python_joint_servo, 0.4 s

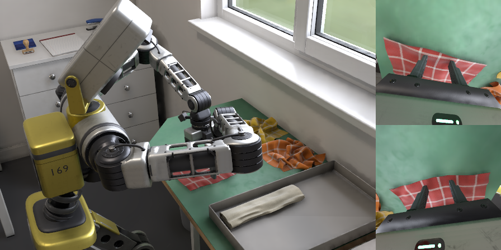R joints 96 28 -105 103 -85 73 154, 417 -64 23, -2 9 -100, -99 -15 0, 52. L joints 106 19 -116 103 102 -62 -5, 403 25 25, 1 -9 -100, 99 12 0, 53. Torso joints 297. Base. Camera -143 -1078 875, 35 79 -50, 90 -43 -5
right.servo_j([1.674, 0.496, -1.826, 1.790, -1.479, 1.265, 2.685])
right.gripper.move(0.052)
left.servo_j([1.853, 0.328, -2.023, 1.802, 1.772, -1.078, -0.082])
left.gripper.move(0.053)
torso.move(0.297)
base.move(0.000, 0.000, 0.000)

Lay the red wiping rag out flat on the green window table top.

right.servo_j([1.653, 0.492, -1.839, 1.783, -1.499, 1.247, 2.685])
left.servo_j([1.827, 0.329, -2.034, 1.796, 1.750, -1.057, -0.082])
left.gripper.move(0.050)
